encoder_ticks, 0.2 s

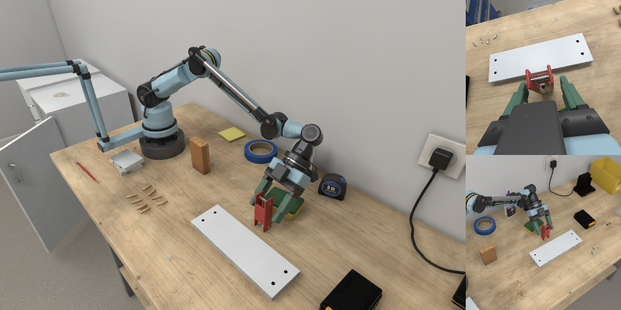R joints -17 59 122 -43 103 103, 501 -1 56, -2 -70 -71, -100 3 0, 66. Camera 856 -410 596, -62 54 -57, 66 75 -2
1860,2719,3433,1554,3216,3224,66

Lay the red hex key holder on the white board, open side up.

1860,2719,3433,1554,3216,3224,26
